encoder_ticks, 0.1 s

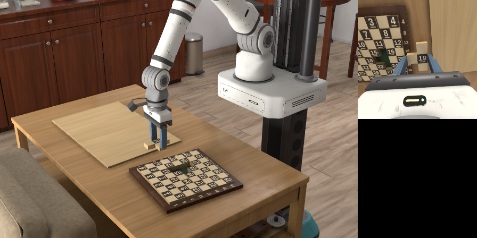R joints -9 42 104 0 34 15, 584 85 72, -1 0 -100, -10 -99 0, 54. Torso joints 562. Base. Camera 1390 1277 835, -54 -72 -43, -80 60 -2
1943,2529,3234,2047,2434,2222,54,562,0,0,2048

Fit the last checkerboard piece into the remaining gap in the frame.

1865,2549,3204,2048,2443,2309,45,562,0,0,2048
